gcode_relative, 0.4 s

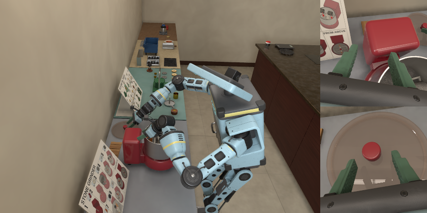R 693 -253 47, 70 13 -71, 17 -99 -1, 61. L 553 130 283, 66 -28 -70, -39 -92 0, 54. Base. Camera 447 1197 1197, 0 -83 -56, -100 -2 2

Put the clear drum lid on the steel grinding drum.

T1 G91 G1 X12.0 Y2.4 Z-7.2 A0.5 B-0.1 C0.0 S60.8
